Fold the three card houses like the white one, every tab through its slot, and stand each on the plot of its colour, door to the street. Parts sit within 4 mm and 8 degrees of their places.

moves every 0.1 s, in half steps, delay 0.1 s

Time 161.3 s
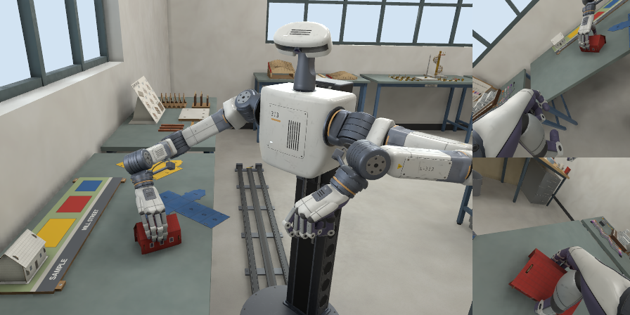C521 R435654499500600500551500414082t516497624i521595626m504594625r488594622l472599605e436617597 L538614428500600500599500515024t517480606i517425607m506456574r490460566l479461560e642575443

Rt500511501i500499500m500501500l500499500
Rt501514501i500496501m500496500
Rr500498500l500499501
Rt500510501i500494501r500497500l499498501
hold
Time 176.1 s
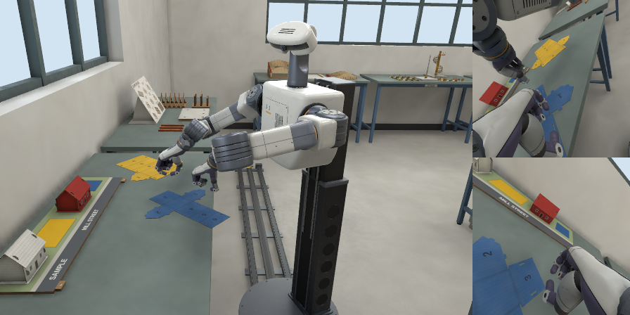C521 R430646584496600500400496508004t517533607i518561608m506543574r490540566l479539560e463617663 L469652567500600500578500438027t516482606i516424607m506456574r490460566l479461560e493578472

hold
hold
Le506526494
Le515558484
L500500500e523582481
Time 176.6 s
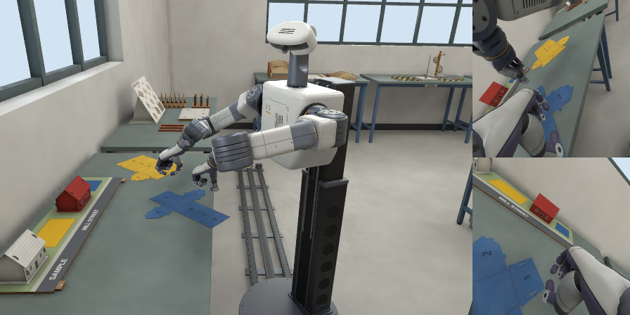C521 R430646584496600500400496508004t517533607i518561608m506543574r490540566l479539560e463617663 L469652567500600500578500438027t516482606i516424607m506456574r490460566l479461560e494580472

Le527588486
Le531590491
Le534590499
Le536590504
Le536588511
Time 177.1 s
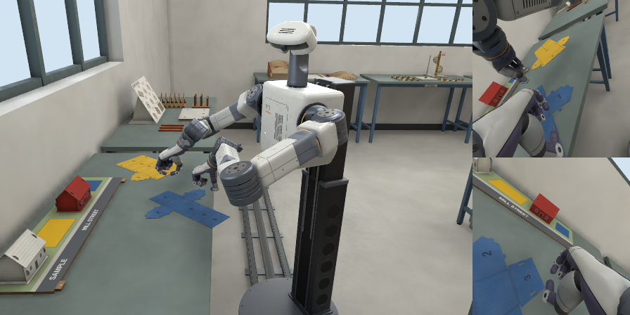C521 R430646584496600500400496508004t517533607i518561608m506543574r490540566l479539560e463617663 L469652567500600500578500438027t516482606i516424607m506456574r490460566l479461560e501601469

Le538584516
Le540582522
Le542580530
Le542576536
L499510498e535556526
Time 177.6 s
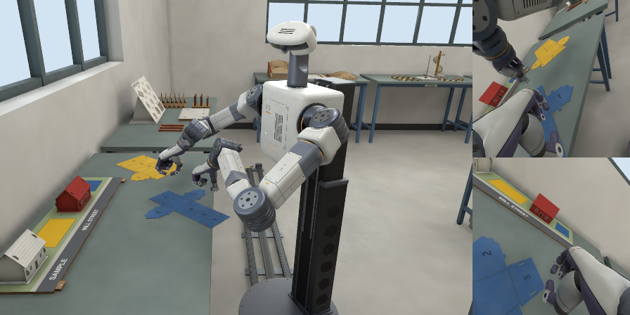C521 R430646584496600500400496508004t517533607i518561608m506543574r490540566l479539560e463617663 L469652567500600500578500438027t516482606i516424607m506456574r490460566l479461560e511623474

L497522497e523530511
L496536495
L496546495
L496552495
L494554496500502500500
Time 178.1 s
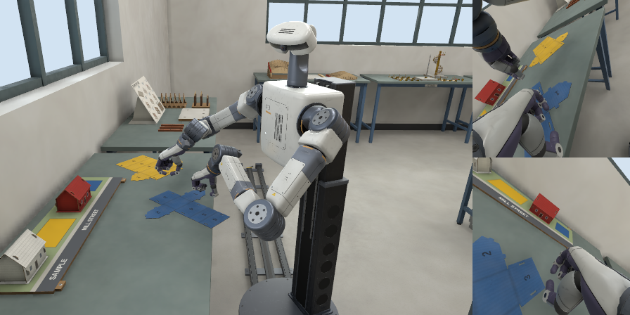C521 R429646584496600500400496508004t517533607i518561608m506543574r490540566l479539560e463617663 L468659567500600500578500438027t516482606i516424607m506456574r490460566l479461560e518632477

L494544496
L494530494
L495516491
L492506490
L491506482500504500500
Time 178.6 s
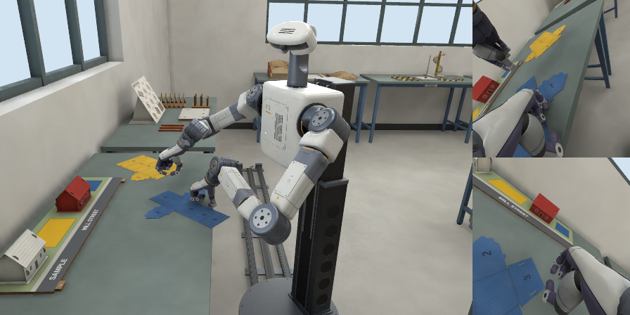C521 R430646584496600500400496508004t517533607i518561608m506543574r490540566l479539560e463617663 L467668565500600500578500437027t516482606i516424607m506456574r490460566l479461560e521634476

L491506474500510500500
L489506464499520498500
L486506454499526498500i500500501
L482506449500530500500t500502501
L481506447500532500500
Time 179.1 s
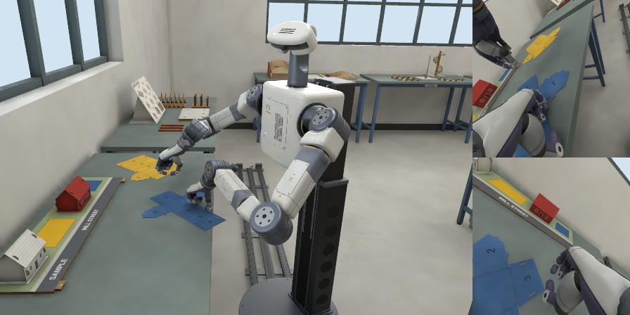C521 R430646584496600500400496508004t517533607i518561608m506543574r490540566l479539560e463617663 L464668559500600500569500428027t516482606i516424607m506456574r490460566l479461560e521630470

L477506449499532498500
L476506449499532498500i500499501
L472506452500530500500t499502500
L471506453500530500500i499499501
L467506456499532498500t498502500
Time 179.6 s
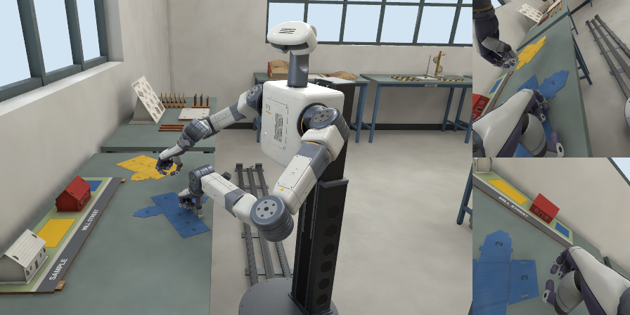C521 R430646584496600500400496508004t517533607i518561608m506543574r490540566l479539560e463617663 L459668547500600500547500412027t517482607i517424607m506456574r490460566l479461560e520621462

L466506457499532498500
L463506460500532500500
L461506463500532500500
L460506465500532500500
L459506468499532498500
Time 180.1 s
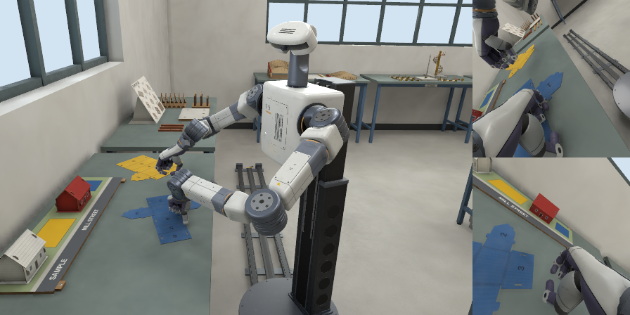C521 R430645584496600500400496508004t517533607i518561608m506543574r490540566l479539560e463617663 L450668537500600500521500402028t516483607i516423607m506456574r490460566l479461560e516616462

L460506472499530498500
L462506475500528500500
L468506482498522501500t500501500e471486525
L476506485498516501500e475486519
L488502489500510500500
